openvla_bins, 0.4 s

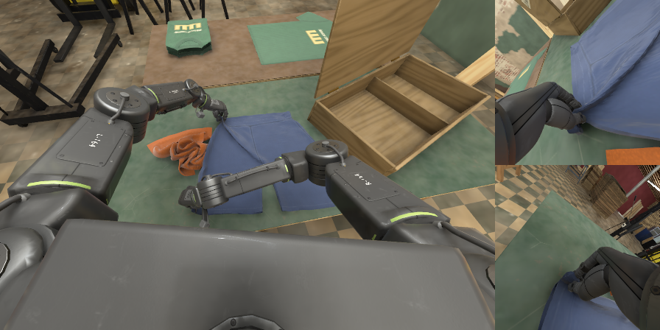R -185 144 578, 0 47 89, -98 -18 9, 0, tips 12 29 104, 18 40 105, 3 37 105, -11 39 102, -23 40 92. L -121 -210 769, 0 47 88, -90 39 -21, 0, tips 13 -35 104, 18 -47 106, 5 -47 106, -11 -40 103, -23 -42 92. Base. Head 4 62. Camera 605, 0 -47 -89

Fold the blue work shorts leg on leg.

131 121 113 128 128 128 0 128 128 128 128 128 128 128 128 128 128 128 128 128 128 128 130 120 117 128 128 128 0 128 128 128 128 128 128 128 128 128 128 128 128 128 128 128 128 128 128 128 128
